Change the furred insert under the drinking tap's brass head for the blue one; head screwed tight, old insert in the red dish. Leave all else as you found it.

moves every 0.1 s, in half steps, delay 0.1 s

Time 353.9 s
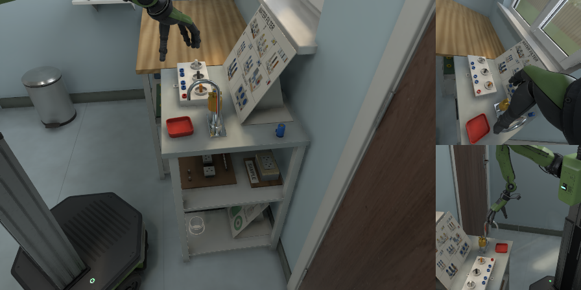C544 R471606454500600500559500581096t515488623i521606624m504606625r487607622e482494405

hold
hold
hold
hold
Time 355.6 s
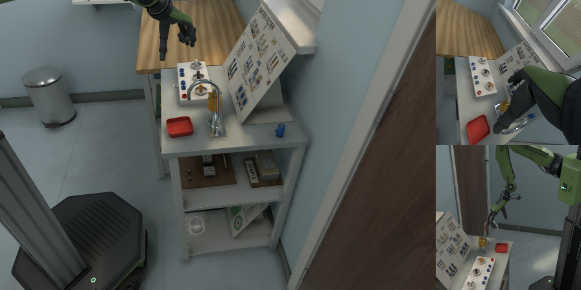C544 R471606454500600500559500581096t515490624i524602625m506604625r490540567e483495406

R523500465511510494500t500512500i500489500m500488500
R526500463512512493500t500506500i500495500m500489500
R525500464514514491500t500505500i500496500m500495500
R517500473512512493500t500504500
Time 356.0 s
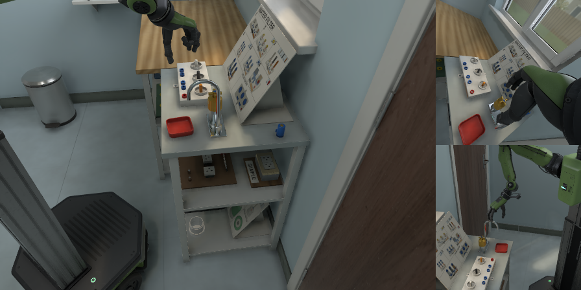C544 R476606448505600506564492576067t515505624i524586625m506587625r490540566e484505383

R505500488t501517499i499492500m500494499r500500498
Rt500502500i500498500m500498500r501500500
R500500503i500502500r500500501
Rr500500501
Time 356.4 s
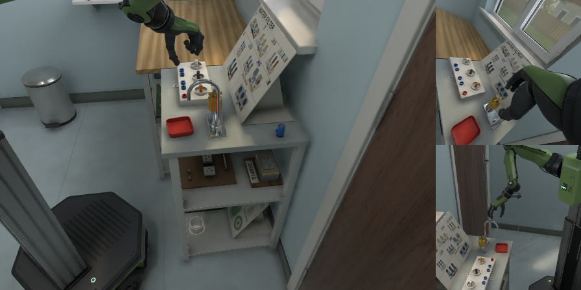C544 R478605444509599512567486572051t516516624i523580625m506582625r490540565e481516367

R500500500500502500500i500502500
hold
R500500500
R503500497502502499500
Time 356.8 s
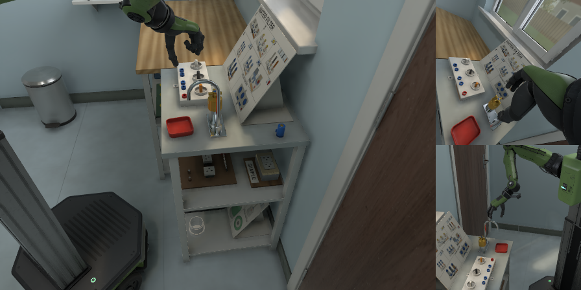C544 R478605444508599511568486572060t515509624i524584625m506584625r490540566e481515368

R509498492506506495500
R517498486509512492500
R519500482512520493500
R518502485512524493500
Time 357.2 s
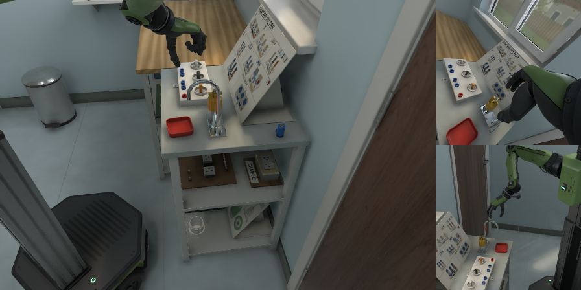C544 R480605443512598514571481568060t515509624i524584625m506584625r490540566e477524358

R518500490512528493500
R517498496509530492500
R519496497505532493500
R521498501499534496500
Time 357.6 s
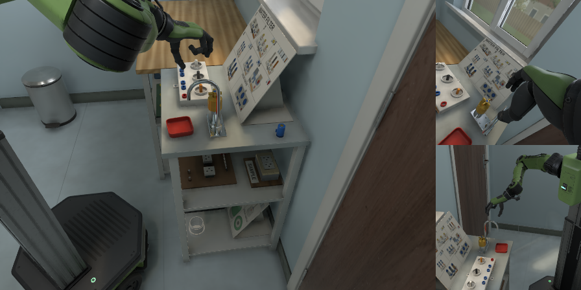C544 R485605440521596519582472550060t515509624i524584625m506584625r490540566e463551346

R525500505494534499500
R528504515491530505500
R531508528486526512500
R536512543484522518500
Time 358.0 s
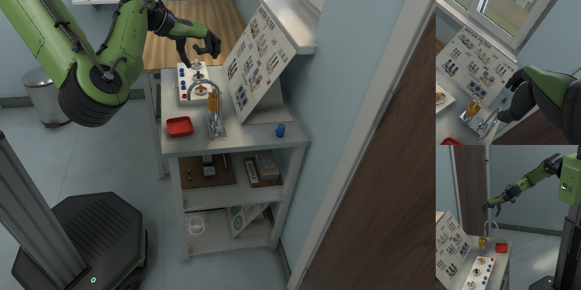C544 R491606442523597509593475529060t515509624i524584625m506584625r490540566e447587362

R539512559484516524500
R535508564486510524500
R527502558491506520500
R518498540494502515500
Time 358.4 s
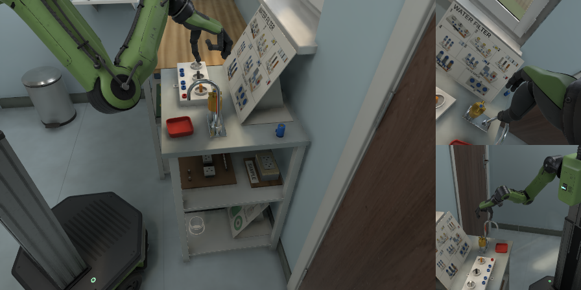C544 R497608452508600497598493520060t515509624i524584625m506584625r490540566e447596386

R508496516
hold
hold
R500500500
